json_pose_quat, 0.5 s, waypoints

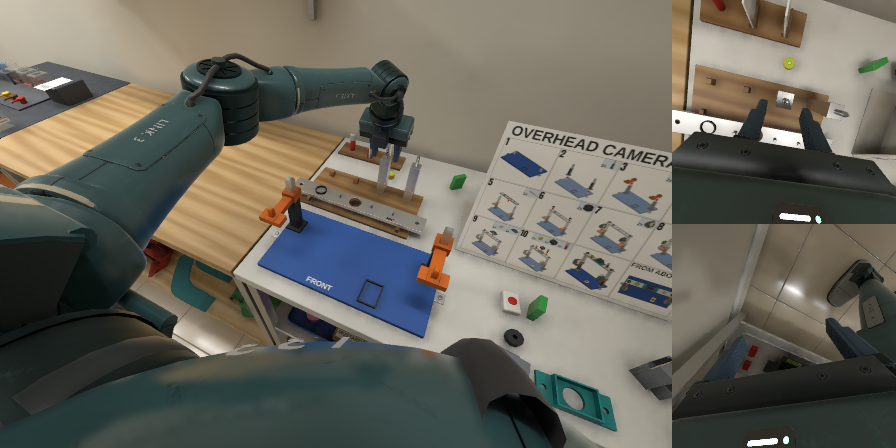R 137 -355 429, 0 -1 -100, -66 75 -1, 110. L 687 178 926, 35 0 -94, 0 -100 0, 46. Base. Head 26 49. Camera 100 34 1327, 60 29 -75, 44 -90 0
{"right": {"position": [0.137, -0.355, 0.429], "rotation": [0.000, 0.350, -0.937, 0.006], "gripper": 0.110}, "left": {"position": [0.687, 0.178, 0.926], "rotation": [0.000, 0.984, -0.002, 0.180], "gripper": 0.046}, "base": [0.000, 0.000, 0.000], "head": [0.450, 0.848]}

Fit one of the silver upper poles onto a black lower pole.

{"right": {"position": [0.138, -0.355, 0.430], "rotation": [0.000, 0.349, -0.937, 0.006]}, "left": {"position": [0.706, 0.179, 0.875], "rotation": [0.000, 0.984, -0.002, 0.181]}}
